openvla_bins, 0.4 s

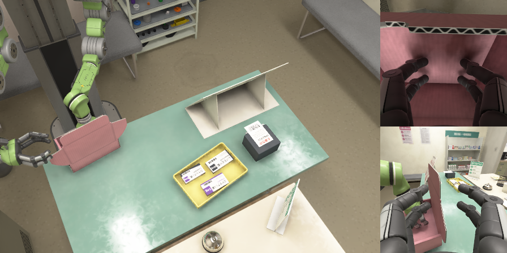R -521 74 1303, 95 -17 25, 28 80 -53, 52, tips 18 -34 147, 18 34 147, -18 33 147, -18 -34 147. L -416 76 1584, 12 71 70, 83 -46 32, 55, tips 18 36 146, 18 -35 146, -18 -37 147, -18 36 146. Base. Camera 2266, 3 -53 -85

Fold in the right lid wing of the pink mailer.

147 113 138 124 122 116 49 128 141 128 128 117 128 128 116 128 128 140 128 128 128 128 128 128 128 118 128 128 129 128 126 129 128 128 128 128 128 128 128 128 128
